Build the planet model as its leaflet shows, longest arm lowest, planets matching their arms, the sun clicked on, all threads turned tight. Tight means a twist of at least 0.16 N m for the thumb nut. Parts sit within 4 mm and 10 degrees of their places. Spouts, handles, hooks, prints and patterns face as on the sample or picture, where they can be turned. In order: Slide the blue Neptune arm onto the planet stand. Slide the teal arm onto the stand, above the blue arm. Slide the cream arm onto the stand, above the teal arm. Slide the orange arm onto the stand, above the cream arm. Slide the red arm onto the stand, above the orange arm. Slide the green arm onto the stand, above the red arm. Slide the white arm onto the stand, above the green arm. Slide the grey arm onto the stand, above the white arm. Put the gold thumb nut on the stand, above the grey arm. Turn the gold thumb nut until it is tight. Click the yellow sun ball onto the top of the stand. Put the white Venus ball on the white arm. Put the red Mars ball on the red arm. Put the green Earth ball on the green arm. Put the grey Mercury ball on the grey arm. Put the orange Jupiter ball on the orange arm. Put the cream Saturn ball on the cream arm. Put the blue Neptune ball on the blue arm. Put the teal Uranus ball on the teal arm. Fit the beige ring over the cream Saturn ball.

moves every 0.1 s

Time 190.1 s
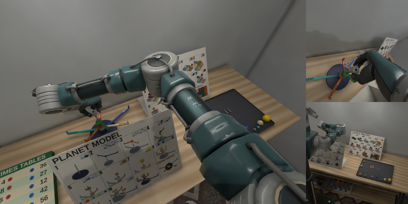C550 R431627348500600500538499593022t515528624i524564626m506566625r490543556l478542551e503563331 E476550

R499516499
R499513499
R500512498
R500515498
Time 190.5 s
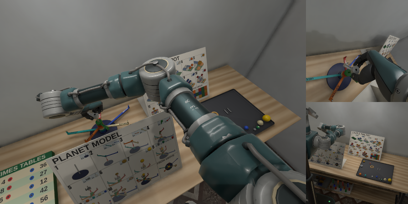C550 R431633348501600500539499592022t515528624i524564626m506566625r490543556l478542551e502567330 E476550

R500521498e497509497
R499526498e496510496
R500522498
R500516498
